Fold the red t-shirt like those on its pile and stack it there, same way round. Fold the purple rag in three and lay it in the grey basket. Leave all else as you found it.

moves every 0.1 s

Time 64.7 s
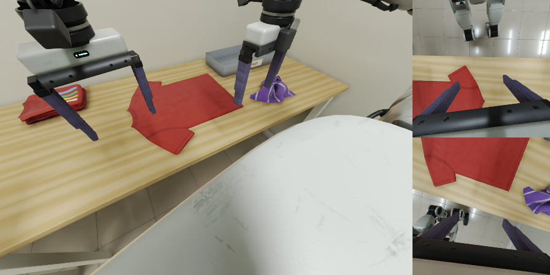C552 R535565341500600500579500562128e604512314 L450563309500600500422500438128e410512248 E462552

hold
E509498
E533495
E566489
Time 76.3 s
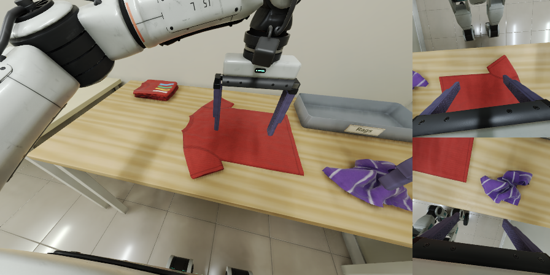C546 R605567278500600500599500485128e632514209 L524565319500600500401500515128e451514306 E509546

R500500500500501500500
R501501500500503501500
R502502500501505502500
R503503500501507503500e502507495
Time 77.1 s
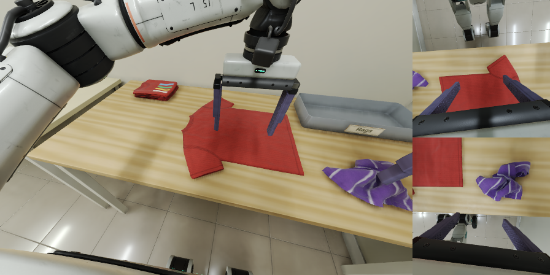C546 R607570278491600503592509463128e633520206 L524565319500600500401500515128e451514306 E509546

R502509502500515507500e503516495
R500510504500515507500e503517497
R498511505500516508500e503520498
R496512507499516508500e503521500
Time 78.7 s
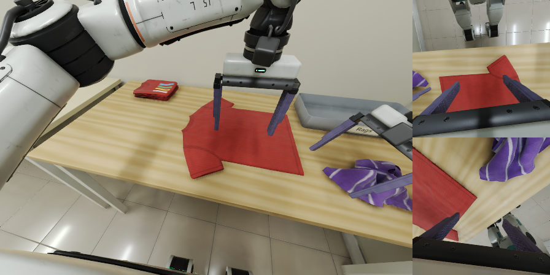C546 R584586301460592501526513404128e634544230 L524565319500600500401500515128e451514306 E509546

R482501516494509496500e494489527
R486499515494510494500e494484525
R490498514495510493500e493483524
R493497513496509492500e492481521 Le500499500
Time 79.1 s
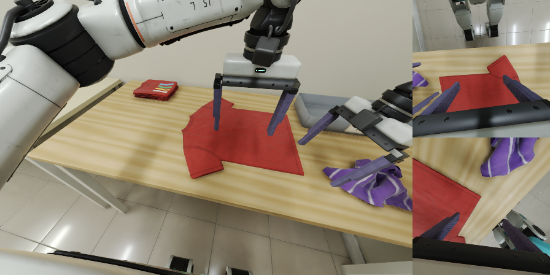C546 R578586308469595498513502401128e631538242 L524565319500600500401500515128e451514306 E509546

R496497512497510492500e492480518
R499496512497510491500e492478515
R502495511498510491500e491477514
R504494510499510491500e492479510
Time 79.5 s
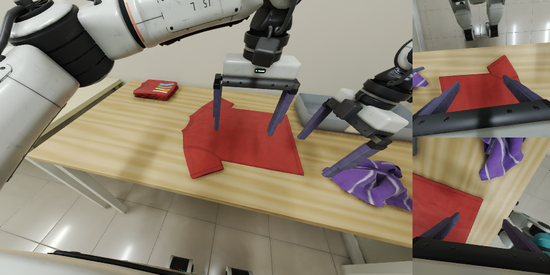C546 R578584313482598497497497400128e627528249 L524565319500600500401500515128e451514306 E509546

R505494508500509491500e493480507
R507494507500508491500e493481506
R507494507500508492500e493482505
R507494506501507494500e494486504
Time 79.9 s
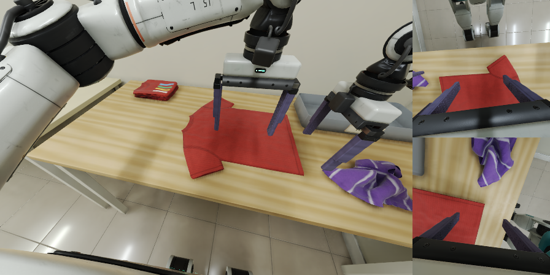C546 R581581316494600499484498401128e623520253 L524565319500600500401500515128e451514306 E509546

R506494505501506495500e496490502
R506496503501504496500e496491502
R504497502501503497500e497492501
R502498501
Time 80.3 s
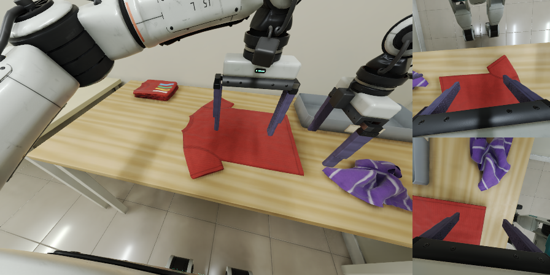C546 R583579318500600500478500402128e622516253 L524565319500600500401500515128e451514306 E509546

R501500500500500499500
hold
hold
hold
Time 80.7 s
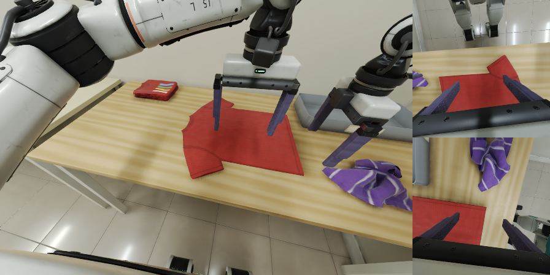C546 R583579318500600500478500402128e622516253 L524565319500600500401500515128e451514306 E509546

R500503501500500500493 L491507500500493500493
R500506501500500500486 L483514500500486500486
R499507502 L480516501500484500500
R500507502500500500479 L481515500500484500479
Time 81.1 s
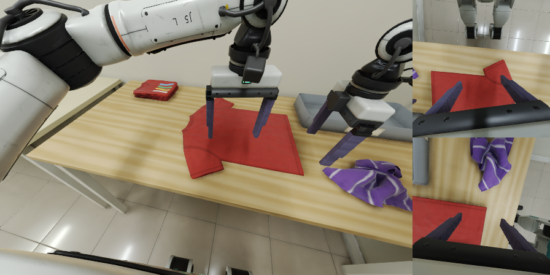C546 R583582318500600500478500402107e622516254 L517571319500600501400500496107e445516308 E509546

R501508501 L481515500500484500500
R500508501500500500493 L481515500499484500493
R500507502 L483515500499484500500
R500508502500500500492 L484515501500484500492
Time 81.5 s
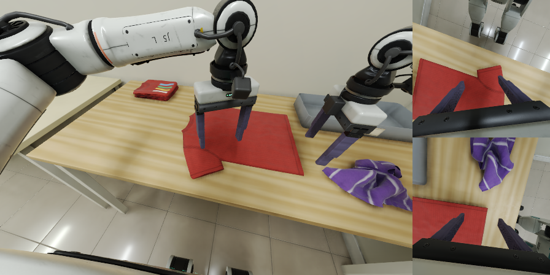C546 R583585319500600500478500402092e622518254 L509577319500600500404500471092e436519309 E509546

R500508501 L484514501500484500500
R500508501500500500493 L484514500500484500493
R500508501 L485514500500484501500
R500509501500501500493 L487514500500484500493
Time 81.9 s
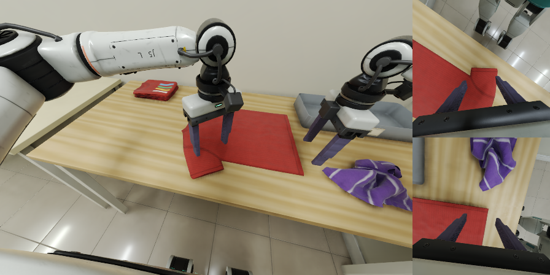C546 R583589319500600500478500402078e622519255 L502584319500600500414500448078e429522309 E509546

R501509501 L488514500500483500500
R500508501500500500493 L488513500499484500493
R500508501 L489513500499484500500
R500509500500500500493 L489513500500484500493
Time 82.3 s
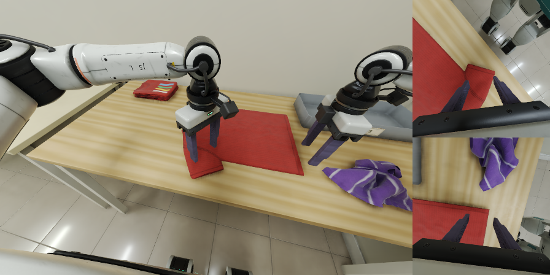C546 R583593320500600500477500403064e622521256 L497590319500600500430500428064e423525308 E509546

R500509500 L491513500500484500500
R500509501500500500493 L492513500500484500493
R500509501 L493513500500484500500
R500509500500500500493 L493512500500484500493
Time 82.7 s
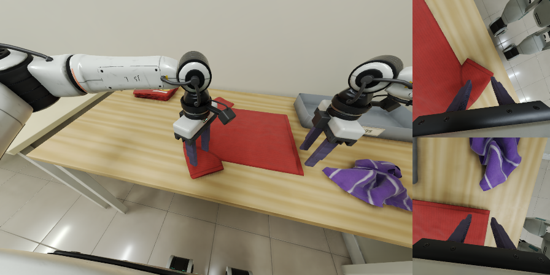C546 R583597320500600500477500403050e622522256 L493596319500600500450500413050e419527308 E509546

R500509500 L495511500500484500500
R500509500500500500493 L496512500500484500493
R500509501 L497512500500484500500e497501499
R500509501e500500500 L498512500500485500500
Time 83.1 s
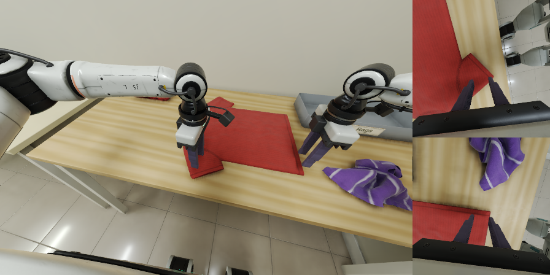C546 R583600320500600500477500403043e622524257 L492600319500600500473500404043e418528308 E509546

R500510500 L499511500500491500500
R500510500 L500511499
R500510500 L499511499
R500510500 L499510500
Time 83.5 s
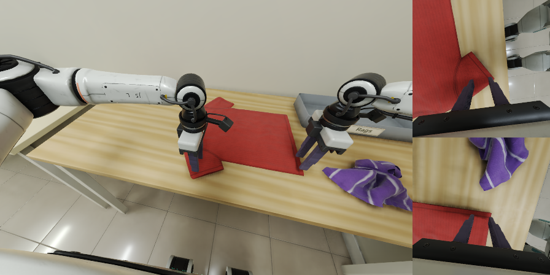C546 R583605320500600500477500403043e622525257 L491606319500600500478500402043e417530308 E509546

R500510499 L500510500
R500511500 L500511500
R500511500 L500510500
R500510500 L500509500
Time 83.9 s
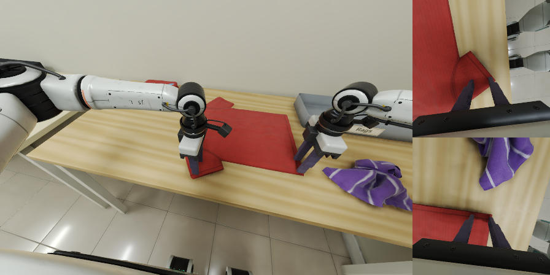C546 R583610320500600500477500403043e622527258 L491610319500600500478500403043e417533308 E509546

R500506500
L500502500
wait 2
R500501500 L500501500
R500503500 L500503500
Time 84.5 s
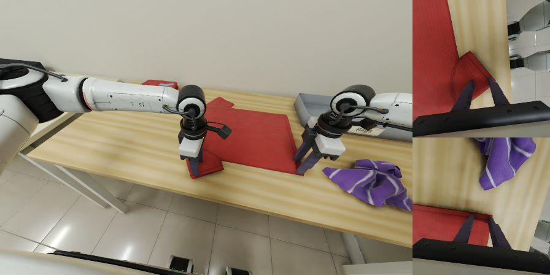C546 R583611320500600500477500403043e622527258 L491611319500600500478500403043e418533308 E509546

R500504500 L500504500
R500504500 L500504500
R500504500 L500504500
R500504500 L500503500
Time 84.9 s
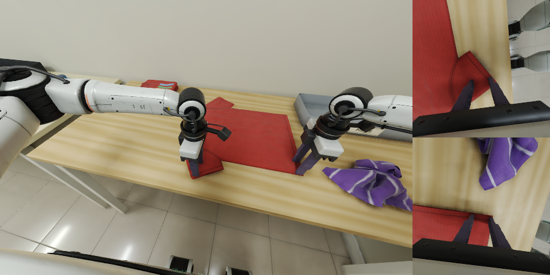C546 R583613320500600500477500403043e622528258 L492613319500600500478500403043e418534308 E509546

L500503500
hold
hold
R500504500500500501495 L500503500500500501494
hold
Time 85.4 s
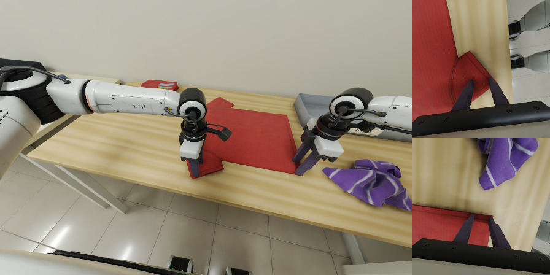C546 R583613320500600501477501403042e622528258 L492613319500600500478500403043e418534309 E509546

R500503500499500500495
R500503499499500500500
hold
hold
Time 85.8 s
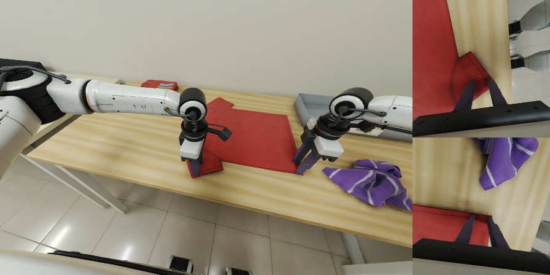C546 R583613320500600500477500403038e622528258 L492613319500600500478500403037e418534309 E509546

R500504500499500500496 L500503500500500500497
hold
R500503499
R500503499500500501495 L499503500500500500494
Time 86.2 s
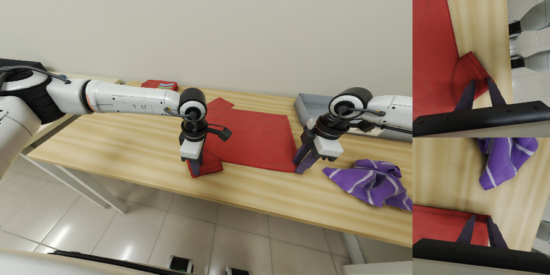C546 R583613320500600500477500403029e622528258 L492613319500600500478500403029e418534308 E509546

hold
hold
hold
R500503499499500500496 L499503500499500500497
hold
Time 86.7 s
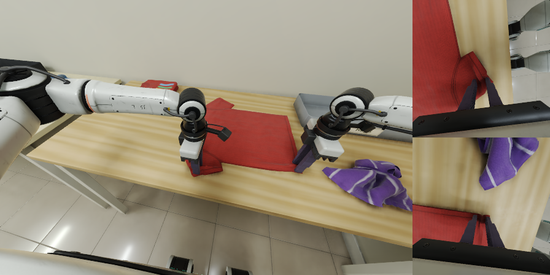C546 R583613320500600500477500403026e622528258 L492613319501600500478500403026e418534308 E509546

hold
hold
R500503500499500500495 L500503500500500501495
hold
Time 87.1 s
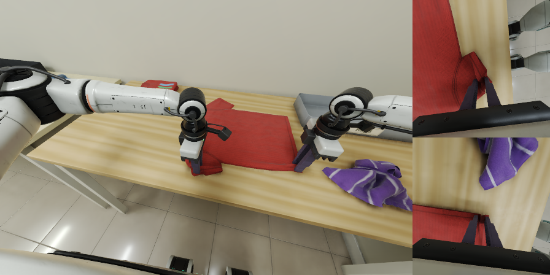C546 R583613320500600500477500403021e622528258 L492613319500600500478500403021e418534308 E509546

hold
hold
R500503499500500500495 L499502500500500500495
hold
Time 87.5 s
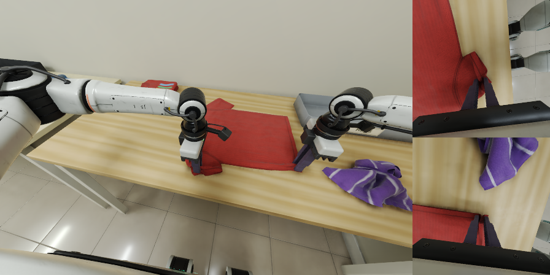C546 R583613320500600500477500403016e622528258 L492613319500600500478500403016e418534308 E509546

hold
hold
R500503499499500500496 L500503500500500500496
hold
hold
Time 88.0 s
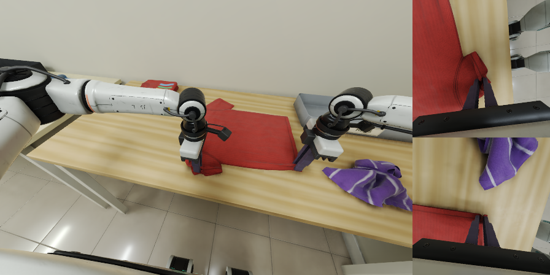C546 R583613320500600500477500403012e622528258 L492613319500600500478500403013e418534308 E509546

hold
R500503500500500501494 L499502500500500501494
R500502500500500500494 L499502500500500501494
L500502500499500500495
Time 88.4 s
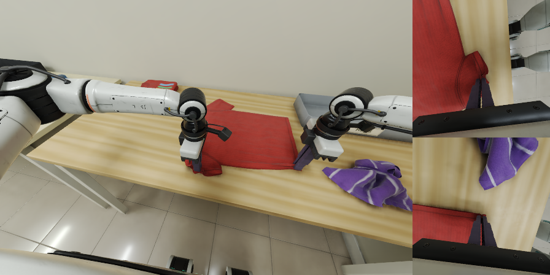C546 R583613320500600500477500403005e622528258 L492613319500600500477500403004e418534308 E509546

hold
hold
hold
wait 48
R500499498 L499499498
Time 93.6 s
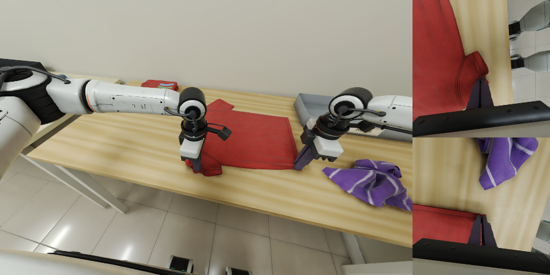C546 R583613320500600500477500403005e622528258 L492613319500600500478500403003e418534308 E509546

R500496497 L499495497
R500494496 L499494496
R499494495 L499494495
R499496494 L498496494
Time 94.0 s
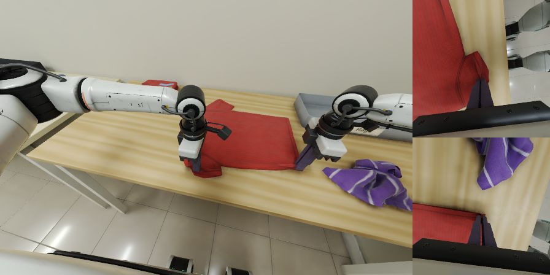C546 R583610318500600500477500403005e623527257 L491611317500600500478500403003e417533308 E509546

R499498494 L498497494
R499499493 L499498492
R498499492 L498498491
R498499490 L498498490
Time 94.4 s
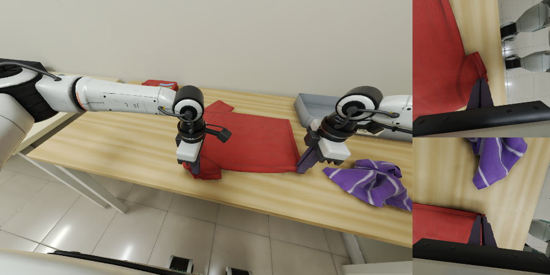C546 R582610315500600500477500403005e624527255 L490609314500600500478500403003e416533308 E509546

R497499489 L497499489
R497500488 L497499488
R497500487e504497492 L497499487
R497500485e503497493 L497499486
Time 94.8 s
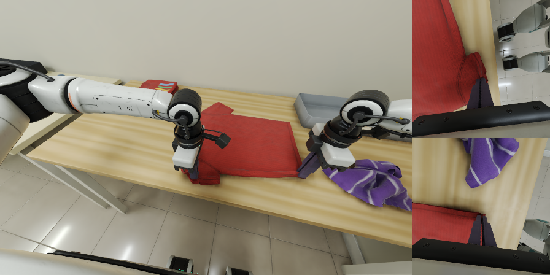C546 R581609310500600500477500403005e625526251 L489609308500600500478500403003e414532307 E509546

R496499485 L497499485
R497499483 L496499484
R497500483499500501500 L496500483
R496500482 L496500481
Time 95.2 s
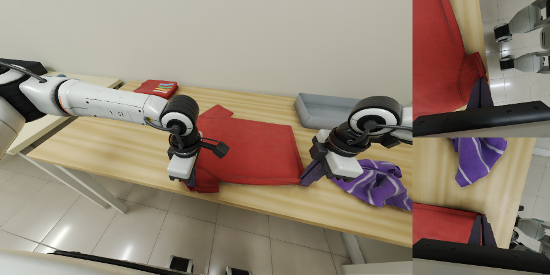C546 R579609303500600500477500403005e628527247 L487608301500600500478500403003e413532307 E509546

R496500482 L496500482
R497500489 L497500489
R499500496
hold
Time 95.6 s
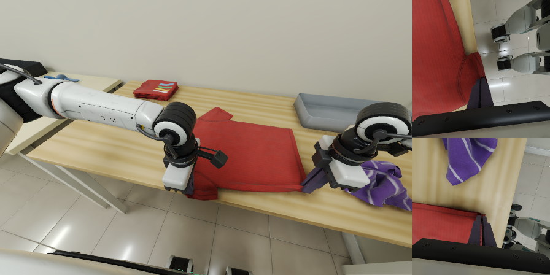C546 R578609298499600500477500403005e629527244 L486608296500600500478500403003e412532306 E509546

hold
hold
hold
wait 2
R500497501498500500500 L501492502499500501500
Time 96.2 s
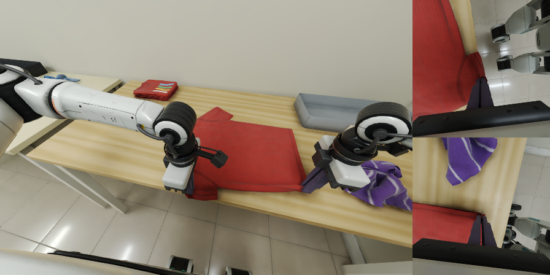C546 R578609298499600499477499403005e629527244 L486608297500600499478499403003e412532306 E509546

R501495502496500500500 L502485505497500501500
R501494503495500501500 L502484507496500501500
R500494503494500502500 L501485508496500501500
R501495503494500501500 L502485510496500501500
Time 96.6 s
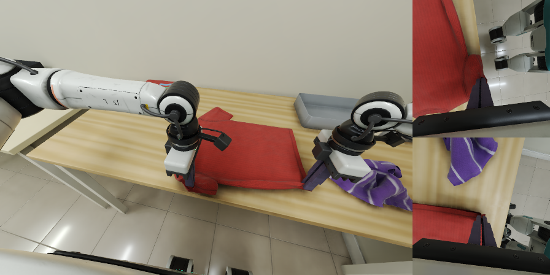C546 R578606299498600491477491403005e627526248 L487601300498600494478494403003e413529306 E509546

R501495503495500501500 L502486511496500501500
R501496503495500501500 L503487511496500501500
R501497503494500501500 L503488511496500501500
R501497503494500501500 L503490513496500501500
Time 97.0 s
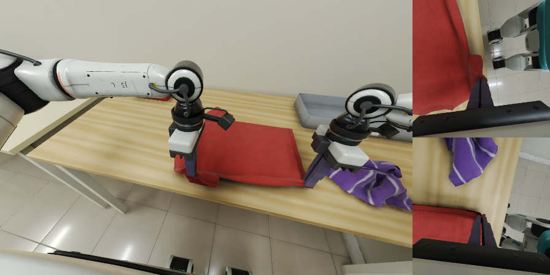C546 R579605300496598482477482404005e625526252 L488595305497599487478487403003e415528307 E509546

R501497504494500501500 L503490514495500501500
R501498504493500501500 L503490515494500501500e509495502
R501498505493500502500 L503491516495500501500
R501498505494500502500 L504492518495500501500
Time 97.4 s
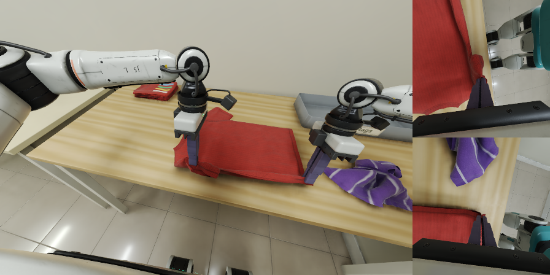C546 R579603302493596472478472407005e622526257 L490591312495598479478479405003e419526308 E509546

R501498505494500501500 L505492519495500501500
R501498505493500501500e490498513 L504492520494500502500
R501498506493500502500 L504493522494500502500
R502498506494500501500 L505494523495500501500
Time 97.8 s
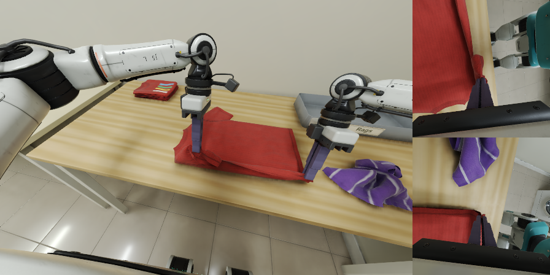C546 R580602305491592463479462410005e618526263 L492588321493595470479469407003e427527309 E509546

R501499505494500501500 L505495522496500501500
R501499504 L503497513497500501500
hold
L500500500
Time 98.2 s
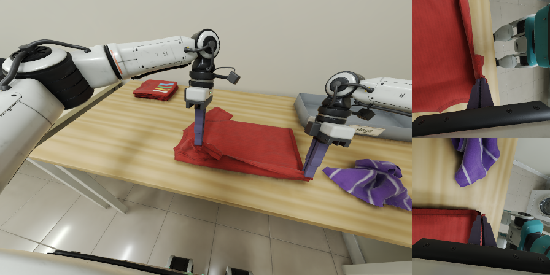C546 R580602306490591459479458412005e615526266 L493587326492594466479466408003e434527310 E509546

hold
hold
R499500499 L499500499
R499500498500499500500 L499500497 B502500498
R498500497 L498500496 B504500496
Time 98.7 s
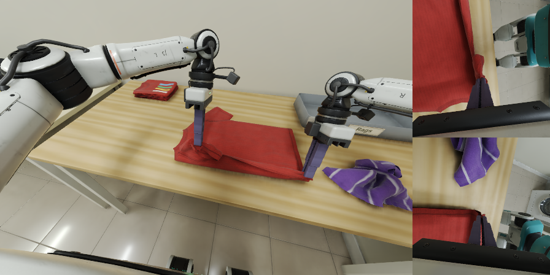C546 R580602306491591459480458411005e616526266 L493587325493594467479466408003e433527310 E509546

R498501496 L498500495 B506500495
R497500495 L496500493 B507500494
R495500495499499500500 L494500491500499500500 B508500493
R494500494 L493500490499498500500 B510500491
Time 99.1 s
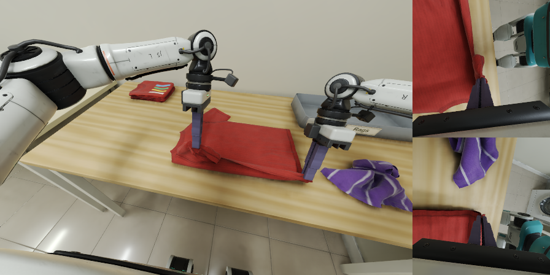C546 R578602304491591459480458411005e616526265 L491587322493594467480466408003e429527310 E509546

R493500493500498500500 L492500489499498500500 B511500490
R493500493500498501500 L492500487 B512500489
R492500492500498501500 L491500486500498500500 B513500488
R491500492500498500500 L490500485500497500500 B514500487
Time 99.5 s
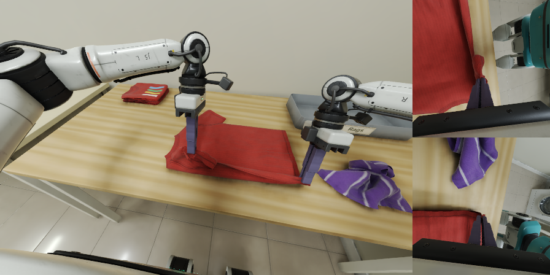C546 R575602300492591459483458411005e617526264 L487587317494594467483466408003e423527309 E509546

R490500492500498500500 L488500485499497500500 B515500487
R489500491499497500500 L488499484499498500500 B516499487
R489500491499497500500 L488500483499498500500 B516499486
R489500491500497500500 L488500482500497500500 B516500485
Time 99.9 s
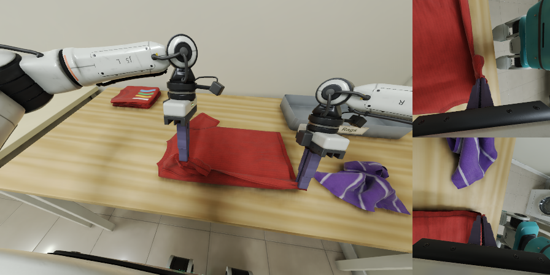C546 R570602296494590458487457411005e616526265 L482587310495594466486466407003e415527307 E509546

R489500491500497500500 L487500482500497500500 B516500485
R488500491500497500500 L487499483499497500500e484496493 B516500486
R489500492500497500500 L488500483499497500500 B516500486
R489500492500497500500 L488500482499497500500 B515500486
